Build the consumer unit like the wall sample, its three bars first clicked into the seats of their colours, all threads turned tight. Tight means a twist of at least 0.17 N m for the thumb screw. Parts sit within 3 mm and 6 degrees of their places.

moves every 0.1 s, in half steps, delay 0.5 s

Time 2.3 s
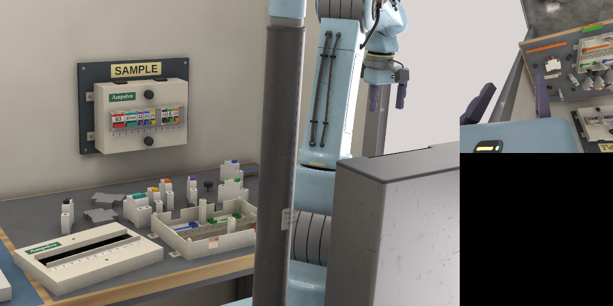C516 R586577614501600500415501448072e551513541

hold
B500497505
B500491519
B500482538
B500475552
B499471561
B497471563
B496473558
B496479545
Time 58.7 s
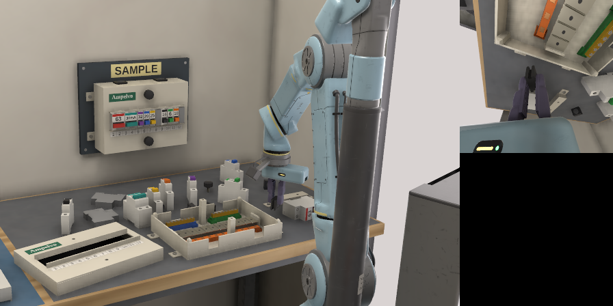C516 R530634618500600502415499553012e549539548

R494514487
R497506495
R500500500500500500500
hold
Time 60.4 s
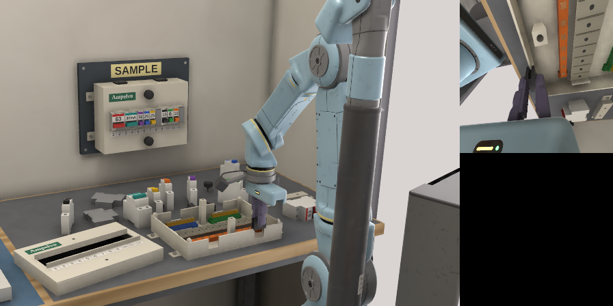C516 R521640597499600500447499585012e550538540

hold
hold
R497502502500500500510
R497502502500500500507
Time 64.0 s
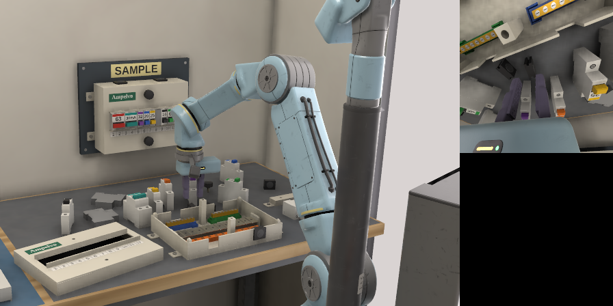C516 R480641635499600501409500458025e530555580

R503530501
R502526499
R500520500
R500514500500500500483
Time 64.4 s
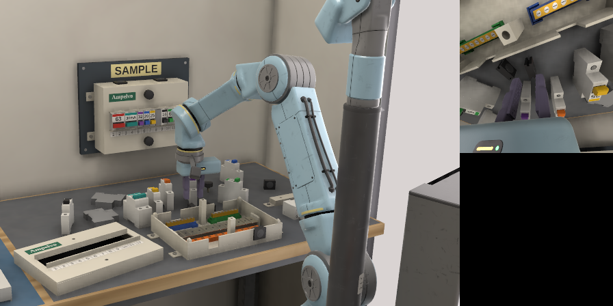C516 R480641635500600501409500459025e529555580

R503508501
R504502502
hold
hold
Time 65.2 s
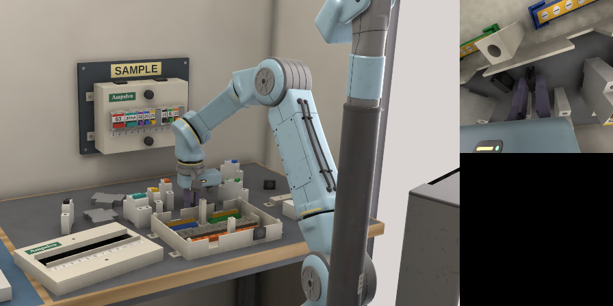C516 R481649635501600501409501458012e528557583

R499474498500532500500
R498466497500548500500
R496460493500560500500
R493458488500566500500
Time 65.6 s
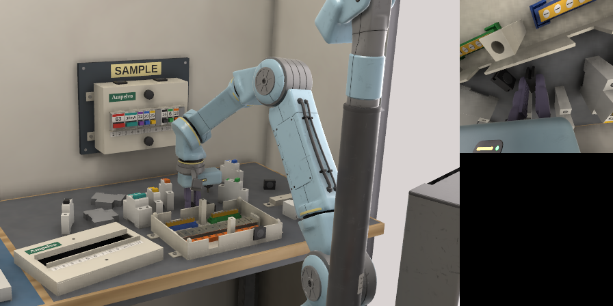C516 R481647635501600501409501459012e529557582

R489462481500566500500
R483470473500568500500
R482480466500566500500e494488471
R479490461500566500500e493490474
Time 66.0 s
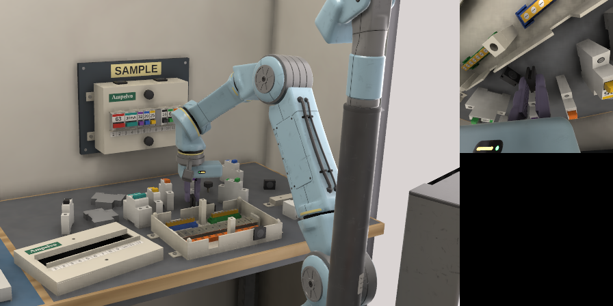C516 R480640634501600501400501491012e528554577

R478496460500568500500
R480502463500562500500
R485508467500556500500
R488514477500542500500
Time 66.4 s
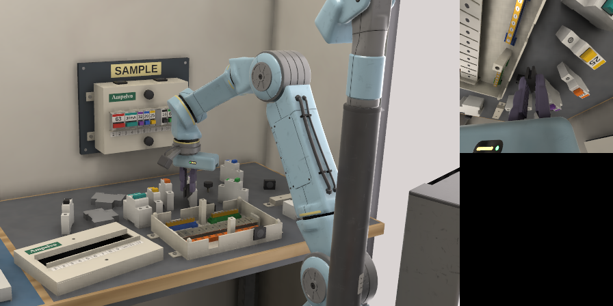C516 R477634629500600501408500540012e526551571

R494518487500528500500
R498514497498514501500
hold
R500500500500500500500
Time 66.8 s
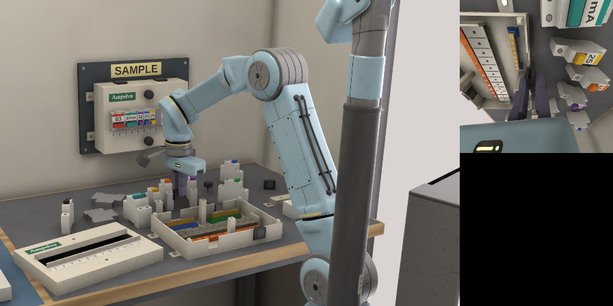C516 R473634621500600501437499577012e523550565

hold
hold
R499506498
R498512497499498503500
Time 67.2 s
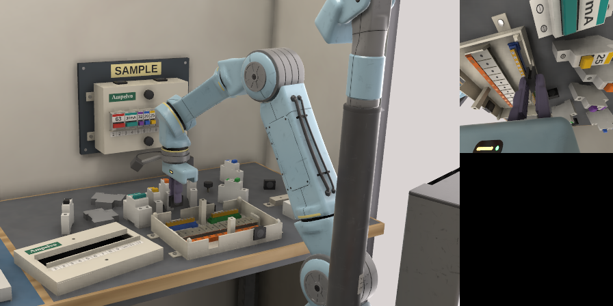C516 R472636619500600501447499585012e522550565

R498514497
R499514498
R498518501
R500522500
R501526502
R501536502
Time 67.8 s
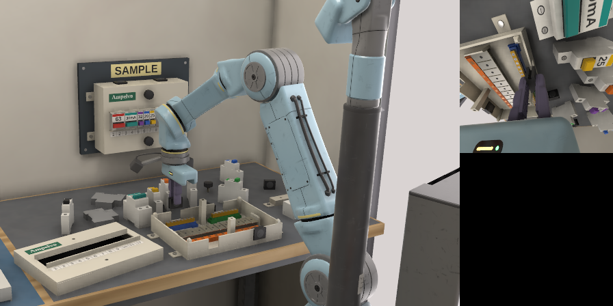C516 R472638619499600501447499585012e522550565

R501542502
R500546500
hold
R497540499
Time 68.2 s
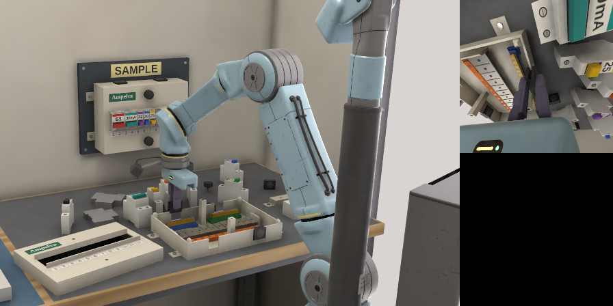C516 R472640619498600501447499585012e521550566

R496536498
hold
R493528497
R496510498501500497500
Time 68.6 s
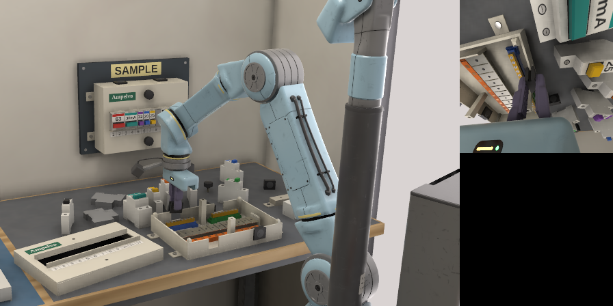C516 R472641619498600501447498585013e521551566

R499492498
R499480498
R500476500502500499500
R501484502511500487500
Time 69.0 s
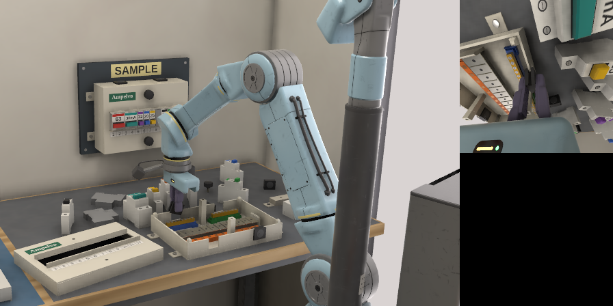C516 R472642619498600500447499585012e521551567

R501494502518500473500
R500496500523500468500
R500498500522502470500
R500498500515502482500
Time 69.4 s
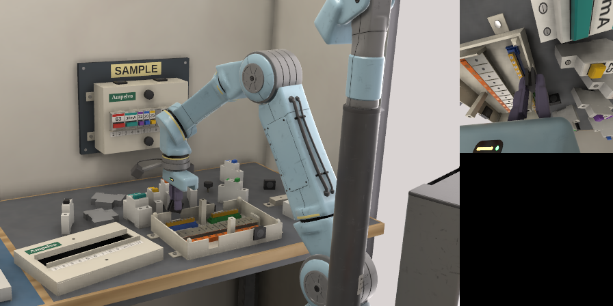C516 R472640619499600501447499585012e521551565

R498498501505500492500
hold
hold
hold
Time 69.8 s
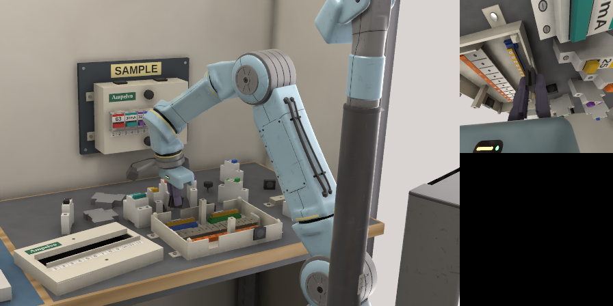C516 R472638619518597514446498584012e515551561

hold
R500504500
R502508499498500501500
R502512499
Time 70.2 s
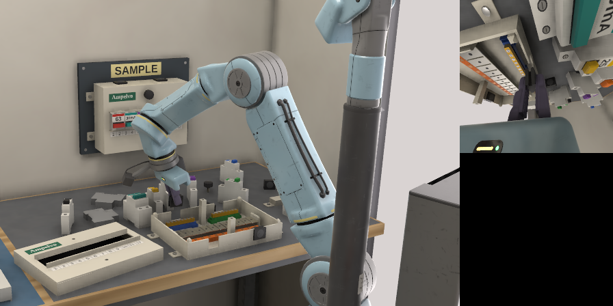C516 R472637619524596517447498585012e513552560

R500512500
R500512500
R500512500
R500512500
R500512500
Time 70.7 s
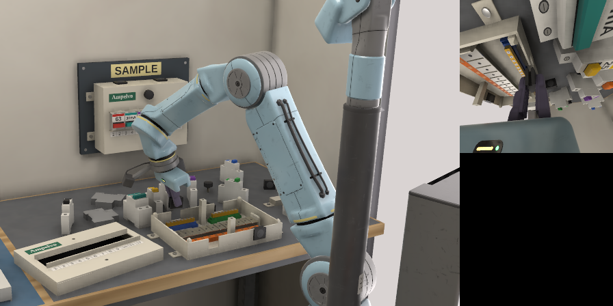C516 R472638619523596517447498585012e513552560

R500512500
R499512498
R499512498
R500512500
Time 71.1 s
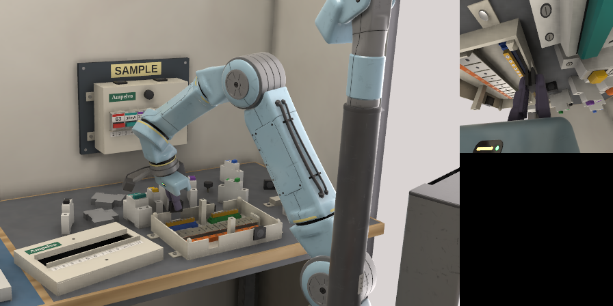C516 R472641619523596517447498585012e512553561

R498512501
R500510500
R499510498
R499512498
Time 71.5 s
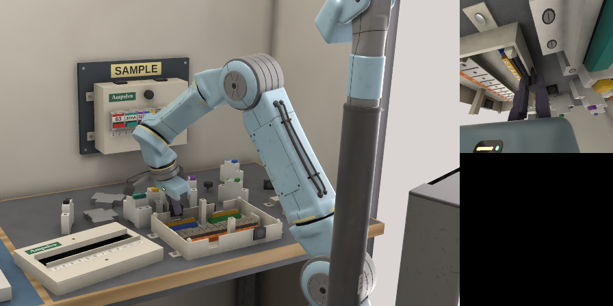C516 R472644619523596517447498585012e511553562

R500512500
R500500500500500500500
R500498500498500501500
hold
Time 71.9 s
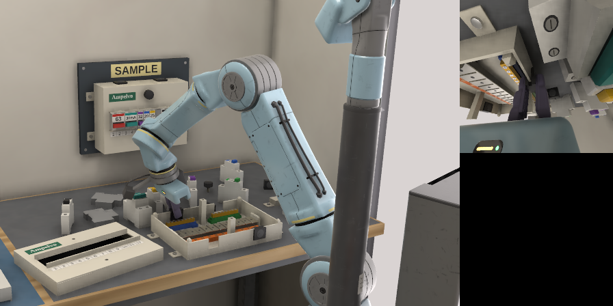C516 R472645619523596517447498585012e511554562

hold
hold
hold
R499502498499500503500
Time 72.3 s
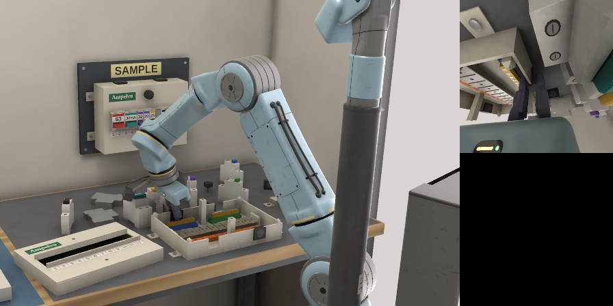C516 R472646619524596517447498585012e510554562

R499504498499500503510
R498504501499500503505
hold
R500500500498500501500
R500500500
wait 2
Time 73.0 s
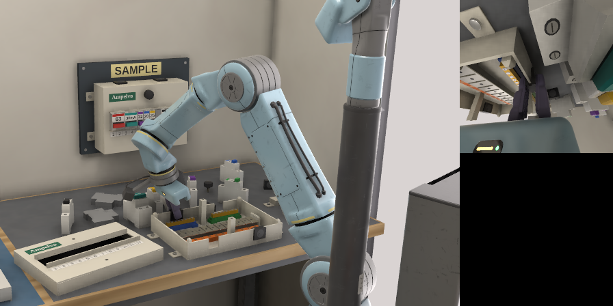C516 R472646619523596517447498585016e510554562

hold
hold
R500472500
R500448500500502500508
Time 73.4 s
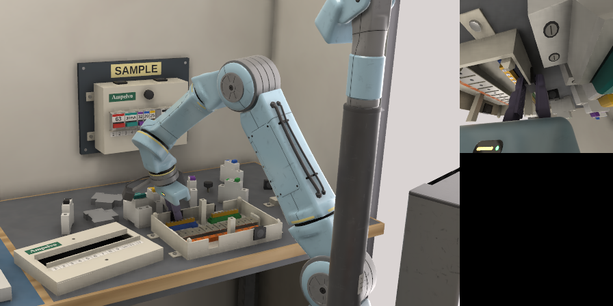C516 R472647619523596516447498585017e510554563

R504448502503514505500
R508462509503530510500
R520470521504546514500
R531476533503556517500
R540484539504562519500
R541492541503562517500
